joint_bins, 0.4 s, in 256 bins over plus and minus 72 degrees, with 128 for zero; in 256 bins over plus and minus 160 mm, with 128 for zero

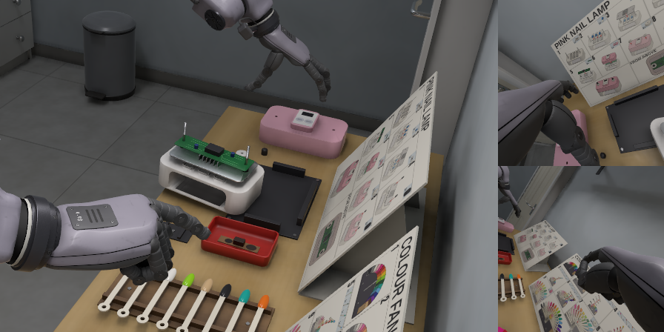R joints -34 23 127 66 -38 -53, 329 -200 292, 35 33 -88, 64 60 48, 0, tips 32 78 95, 26 110 122, 5 41 64, -11 37 59, -27 36 54. L joints -34 39 94 12 -27 38, 292 514 175, -1 1 -100, -96 -27 1, 96, tips 15 27 114, 28 -122 113, 5 -124 113, -18 -123 110, -43 -117 91. Torso joints 700. Base. Camera 539 -684 759, -21 82 -53, 95 30 10

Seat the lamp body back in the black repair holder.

128 128 128 128 128 128 0 128 128 128 128 128 128 128 128 128 128 128 128 128 128 128 128 89 143 70 81 185 255 128 128 128 128 128 128 128 128 128 128 128 128 128 128 129 128 128 128 128
